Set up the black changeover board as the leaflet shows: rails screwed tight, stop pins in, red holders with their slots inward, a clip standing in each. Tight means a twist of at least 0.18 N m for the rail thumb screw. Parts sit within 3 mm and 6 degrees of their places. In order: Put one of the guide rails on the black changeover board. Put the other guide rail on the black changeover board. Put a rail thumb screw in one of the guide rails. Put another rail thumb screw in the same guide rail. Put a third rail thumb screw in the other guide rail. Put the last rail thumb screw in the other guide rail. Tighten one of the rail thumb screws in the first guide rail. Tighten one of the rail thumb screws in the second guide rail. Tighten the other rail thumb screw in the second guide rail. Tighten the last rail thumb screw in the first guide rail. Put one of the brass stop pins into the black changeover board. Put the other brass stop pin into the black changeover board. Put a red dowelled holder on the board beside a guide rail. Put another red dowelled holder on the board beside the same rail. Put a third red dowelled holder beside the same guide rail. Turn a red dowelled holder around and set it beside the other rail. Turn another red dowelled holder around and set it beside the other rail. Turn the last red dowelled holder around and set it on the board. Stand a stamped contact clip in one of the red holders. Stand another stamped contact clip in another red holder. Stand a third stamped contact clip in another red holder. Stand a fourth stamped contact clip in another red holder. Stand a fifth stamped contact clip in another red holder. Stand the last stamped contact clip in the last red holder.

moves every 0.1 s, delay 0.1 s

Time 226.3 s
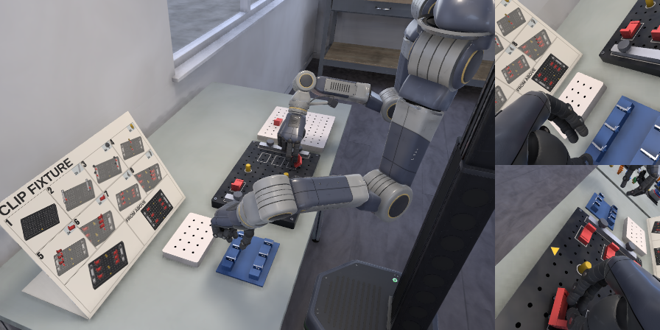C536 R543667493500600500464500407009t516538622i523561624m506562624r490541561l479540555e623631516 L499655392500600499570500428020t515471624i524436625m506436625r490460566l478461559e580629402

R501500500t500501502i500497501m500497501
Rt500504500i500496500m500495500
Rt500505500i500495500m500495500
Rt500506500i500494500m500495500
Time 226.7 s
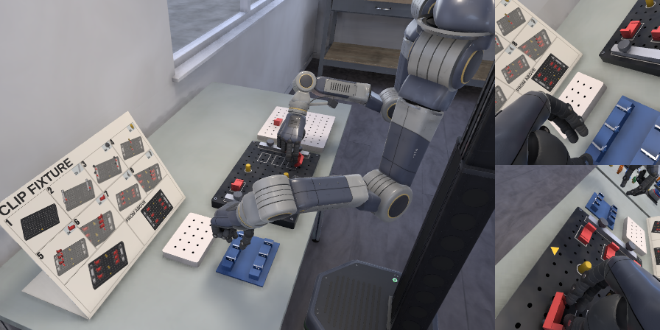C536 R543667492500600500464500407006t515537624i524558625m506557625r490540566l479539559e623631516 L499655392500600499570500428020t515471624i524436625m506436625r490460566l478461559e580629402

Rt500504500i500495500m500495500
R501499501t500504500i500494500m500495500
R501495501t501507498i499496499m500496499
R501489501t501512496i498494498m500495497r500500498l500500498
